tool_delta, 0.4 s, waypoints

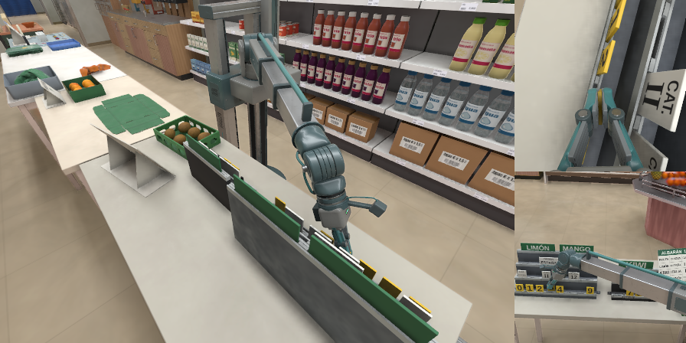R 193 520 320, 27 88 -39, -51 -21 -83, 4. Camera 594, -2 64 77, 100 3 0

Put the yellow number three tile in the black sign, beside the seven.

R520508441500500501496
